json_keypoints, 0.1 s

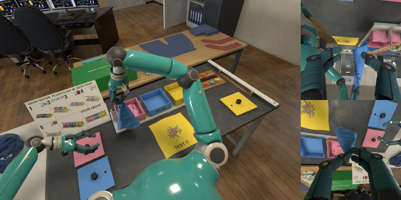R 448 25 354, 14 14 -98, -22 97 11, 0, tips 0 -6 144, 12 7 145, -12 8 146. L 405 213 194, 1 -82 -57, 100 2 -1, 49, tips 0 33 145, 12 -32 147, -12 -33 146. Base. Camera -85 67 850, 66 -24 -71, -42 -90 -9
{"right": {"points": [431.7, 7.9, 471.3, 450.2, 15.4, 352.5, 445.9, 34.8, 354.8], "thumb": [0.0, -6.3, 143.6], "index": [11.5, 7.0, 144.9], "middle": [-11.5, 7.5, 145.5]}, "left": {"points": [403.5, 310.9, 262.5, 439.1, 213.1, 193.5, 370.3, 212.0, 193.8], "thumb": [0.0, 33.5, 145.3], "index": [11.5, -32.2, 146.5], "middle": [-11.5, -32.7, 146.4]}, "base": [0.0, 0.0, 0.000]}

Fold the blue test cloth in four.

{"right": {"points": [431.7, 7.9, 471.3, 450.2, 15.4, 352.6, 445.8, 34.8, 354.8], "thumb": [0.0, -0.3, 140.6], "index": [11.5, 2.8, 143.0], "middle": [-11.5, 1.5, 143.2]}, "left": {"points": [403.7, 311.0, 262.6, 439.6, 213.3, 193.6, 370.2, 212.2, 194.0], "index": [11.5, -31.9, 146.5]}}
